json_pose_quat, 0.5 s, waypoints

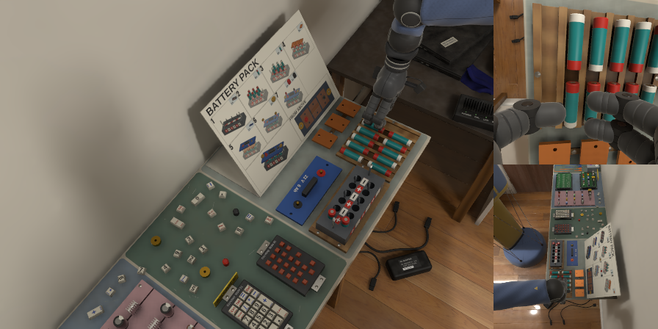R 856 -261 55, -9 15 -98, -49 85 17, 19, tips 0 -22 158, 15 20 160, -15 20 160. Base. Camera 227 318 1092, 53 -15 -83, -40 -91 -9
{"arm": {"position": [0.856, -0.261, 0.055], "rotation": [0.023, 0.258, -0.962, -0.084], "gripper": 0.019, "thumb": [0.000, -0.022, 0.158], "index": [0.015, 0.020, 0.160], "middle": [-0.015, 0.020, 0.160]}, "base": [0.000, 0.000, 0.000]}

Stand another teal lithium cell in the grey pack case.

{"arm": {"position": [0.856, -0.259, 0.013], "rotation": [0.019, 0.257, -0.962, -0.085], "gripper": 0.020, "index": [0.015, 0.021, 0.160], "middle": [-0.015, 0.021, 0.160]}}
